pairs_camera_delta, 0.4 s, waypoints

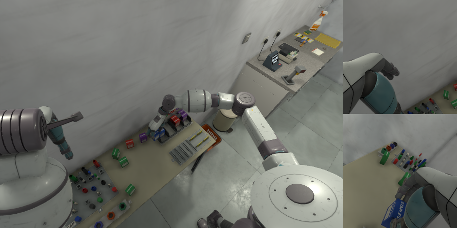R -106 131 1173, -11 60 79, -71 51 -48, 47, tips 21 24 153, 34 91 155, 9 91 154. L -356 75 545, -8 58 81, 63 66 -41, 119, tips 21 14 152, 30 -130 154, 6 -130 154. Base. Camera 1197, 8 -59 -81

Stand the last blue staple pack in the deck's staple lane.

R: position x=+62 y=-20 z=+42 rotation rx=-0.3 ry=+2.3 rz=+2.8 grip=-15 thumb thumb_x=+1 thumb_y=+10 thumb_z=-1 index index_x=+0 index_y=-5 index_z=-1 middle middle_x=+0 middle_y=-4 middle_z=-1 | L: position x=+0 y=+0 z=+0 | base forward=+0 left=+0 turn_left=+0.0
